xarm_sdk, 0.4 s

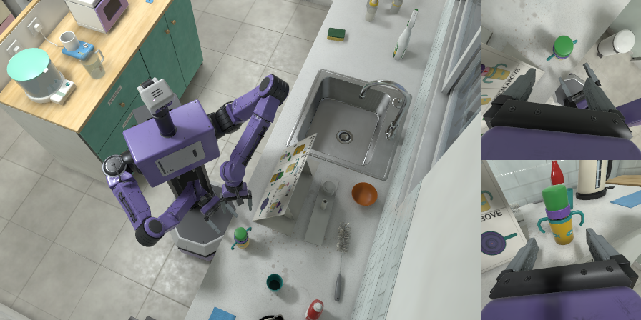R 382 65 73, 93 30 -21, 31 -95 0, 94. L 393 121 223, 32 -13 -94, -36 -93 1, 94. Base. Camera 940 -27 1735, -43 15 -89, 44 89 -6
right.set_servo_cartesian([382.3, 64.6, 73.5, -179.4, -77.6, 17.5])
right.set_gripper_position(850)
left.set_servo_cartesian([393.4, 121.4, 222.6, 179.4, -20.1, -20.7])
left.set_gripper_position(850)
base.move(0.0, 0.0, 0.0)

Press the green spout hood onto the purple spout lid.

right.set_servo_cartesian([382.3, 63.5, 73.3, -179.3, -77.8, 17.2])
left.set_servo_cartesian([391.0, 121.7, 222.4, 179.6, -19.8, -20.7])
